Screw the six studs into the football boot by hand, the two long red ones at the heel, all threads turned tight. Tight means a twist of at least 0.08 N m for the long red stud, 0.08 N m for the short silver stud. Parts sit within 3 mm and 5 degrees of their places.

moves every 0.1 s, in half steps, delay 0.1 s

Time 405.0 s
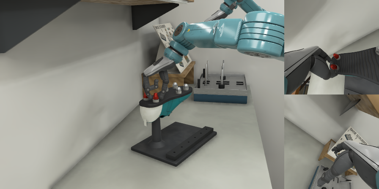C517 R584529581500600500412500547096t515488623i521606624m504606625e661515603 L509565467501600500599499511010t515471624i516435625m507456566e568513402

L502500502500388500500t500496500i500503500m499500508e479484604
L502502502498402500500
L500502502498438500500i500504500
L500502500500500500500t501500500i500499500
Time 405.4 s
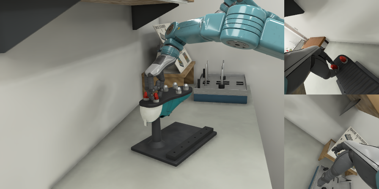C517 R584529581500600500412500547096t515488623i521606624m504606625e661515603 L510565468500600500566500575007t515469624i516437625m506457573e563509422

L500500498500558500500t500497499i500503499m500500499e508496448
L500500498500596500500t501493498i501507498m500500497
L500500500500612498500t500491497i501509497
L500500500500618498500m500500497e526522400
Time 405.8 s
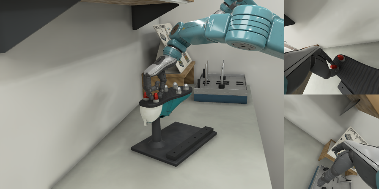C517 R584529581500600500412500547096t515488623i521606624m504606625e661515603 L509565468500600500591500541006t516468624i516438625m506456572e565510415

L500500500502616500500t500491498i501508498m500500497
L502500500502612500500m500500497
L500500498502608500500m500500497
L498500498502602500500m500500497
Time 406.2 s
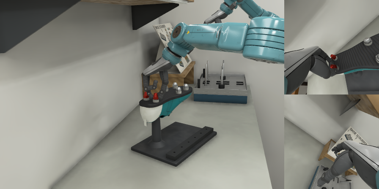C517 R584529581500600500412500547096t515488623i521606624m504606625e661515603 L510565468501600499592499462005t516467624i515438625m506456569e569516397

L498500498502598502500e498526490
L498500500502592502500m500500497
L498500500502584500500t500492498
L498500500502542500500t500496499i501504499m500500499
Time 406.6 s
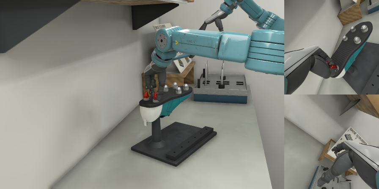C517 R584529581500600500412500547096t515488623i521606624m504606625e661515603 L510565468500600499549499413005t516467624i516438625m506456565e569521394

L498500500502482500500t499500500i500499500m500500502
L500500498500434500500t500501500m500500502e518478478
L500500500500414500500t500501500i500498500
L500500502500408500500t500502500i500498500
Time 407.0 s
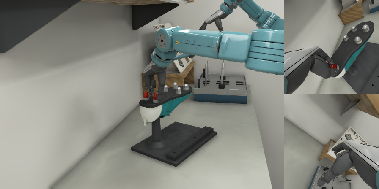C517 R584529581500600500412500547096t515488623i521606624m504606625e661515603 L509565467500600499563499422007t516469624i516437625m506456566e569521394

L500500502500402500500
L500498500500398502500
L498498500500392502500
L498500500500386500500t500501500m500500501
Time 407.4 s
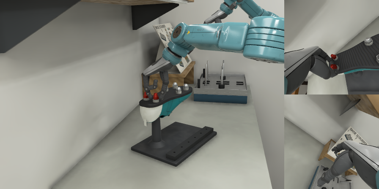C517 R584529581500600500412500547096t515488623i521606624m504606625e661515603 L510565467500600499598500481010t516470624i516435625m506456566e569515397

L498500502500382500500t500502500m500501503
L500500502500384500500t499498500i499500500m500500508
L502500500500396500500t500496500i500503500m500500507
L502502500500412500500t500499500e486498586
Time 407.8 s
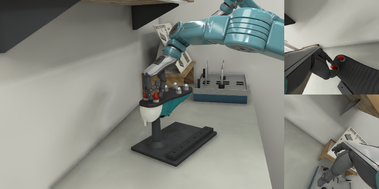C517 R584529581500600500412500547096t515488623i521606624m504606625e661515603 L509565467500600500581500559010t515471624i515435625m506457572e564511415

L500502502500444500500t500501500i500504500
L500500502500476500500t501497499i500501500
Lt501492498i501504498m500500498
Lt501488497i501508497m500500497
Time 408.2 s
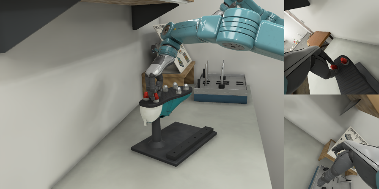C517 R584529581500600500412500547096t515488623i521606624m504606625e661515603 L509565468500600500557500582007t515470624i516438625m506456574e562511426

Lm500500497
L500500500500516500500m500500497
L500500498500552500500t500492498m500500497
L500500498500588500500i501508498m500500497
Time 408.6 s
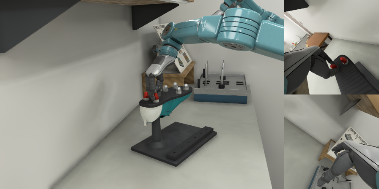C517 R584529581500600500412500547096t515488623i521606624m504606625e661515603 L509565468500600500564500577005t515467624i515438624m506456571e562511425

L500500498500608500500m500500497e520506401
L500500498500614500500
L500500500500618500500m500500497
L500500500502616500500e525534418
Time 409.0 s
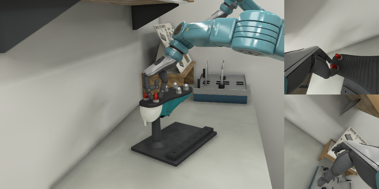C517 R584529581500600500412500547096t515488623i521606624m504606625e661515603 L510565468500600500599500512005t515467624i515438625m507456567e566513407

L500500498502610500500m500500497
L498500500502604500500
L498500500500600500500
L498500498502598500500m500499498
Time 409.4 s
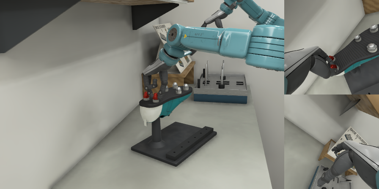C517 R584529581500600500412500547096t515488623i521606624m504606625e661515603 L510565468501600499579499439005t515467624i515438625m507456564e570519394

L498500500502600500500
L498500500500602502500
L500500500500552502500t500496499i501504499
L500500500500474500500t499500500i500499500m500501501
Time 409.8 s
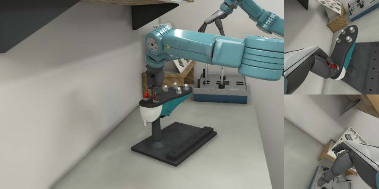C517 R584529581500600500412500547096t515488623i521606624m504606625e661515603 L509565468500600500524500403005t516467624i515439625m507455563e567525397

L500500498500420500500t500501500
L500500500500404500500t500502500i500498500
L500500502500402500500i500498500
L500500502500400500500t500502500
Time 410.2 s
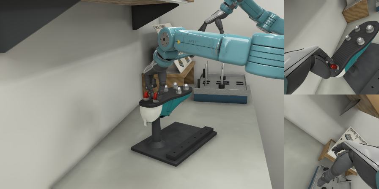C517 R584529581500600500412500547096t515488623i521606624m504606625e661515603 L509565467500600500569499428008t515469624i516436625m507456564e569523393

L500500500500396500500e491468530
L498500500500392500500
L498498500500386502500t501501500m500500503
L500500500500382502500t500502500m500500506e474468588
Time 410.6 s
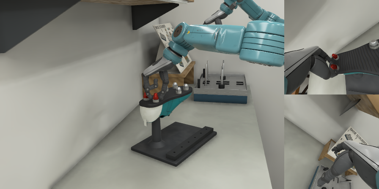C517 R584529581500600500412500547096t515488623i521606624m504606625e661515603 L509565467501600500600499494010t515471624i516435625m507456564e568517398

L500500500500382500500t500498500m499500510
L500500502500388500500t500495500i500503500
L500502502498400498500t500498500
L500502500498460498500t500501500i500503500m500500502e495498540
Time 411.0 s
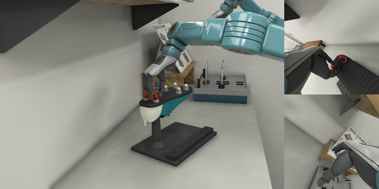C517 R584529581500600500412500547096t515488623i521606624m504606625e661515603 L509565467500600501573500568008t515470624i516436625m506456573e563513417

L500502500500532500500t500498500i499500500
L502500498502582500500t500494499i500503499m500500499
L502500498500606500500t501489498i501507498m500500497e522508400
L500500500500616500500t500489497i501509498
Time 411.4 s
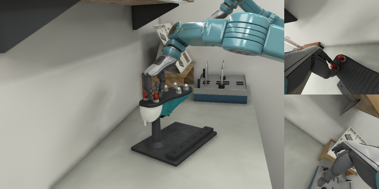C517 R584529581500600500412500547096t515488623i521606624m504606625e661515603 L509565468500600500588500548007t516469625i515438625m506456574e563513416

L500500500500618500500t500489497i501508498m500500497
L500500498502614500500t500489497i501509498m500500497e526528424
L500500498502610500500m500500497
L498500500502606500500m500500497
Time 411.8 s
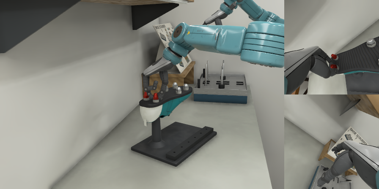C517 R584529581500600500412500547096t515488623i521606624m504606625e661515603 L510565468500600499595499469005t516467624i515438625m506456570e568518398

L498500500502602500500m500500497
L498500500502596500500
L498500500502588500500m500500497
L498500500502558502500t500494498i501505498m500500499
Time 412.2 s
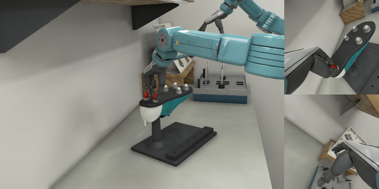C517 R584529581500600500412500547096t515488623i521606624m504606625e661515603 L509565468500600500552499415005t516467624i515439625m506456567e569523394

L498500500500498500500t500499500i500501500m500500501
L500500500500444500500t500501500i500499500e515482483
L500500500500416500500t500501500i500498500
L500500500500406500500t500502500i500497500
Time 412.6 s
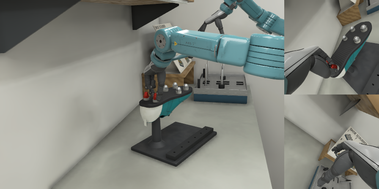C517 R584529581500600500412500547096t515488623i521606624m504606625e661515603 L509565467500600500560500420007t515469625i515438625m506456567e569523394

L500500500500400500500t500503500i500497500
L500500502500394500500t500503500i499496500e490466534
L500498502500390500500i499498500
L498498500500386502500t500502500m500500502
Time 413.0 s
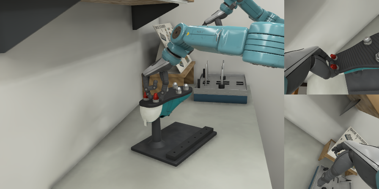C517 R584529581500600500412500547096t515488623i521606624m504606625e661515603 L510565467501600499598499479012t515472625i515434625m506456567e569518396

L498500500500382502500t500501500m500499503e473474593
L498502500500382500500t500498500i500501500m500500507
L500500502500394500500t500494500i501505500e480486601
L502500502500410500500
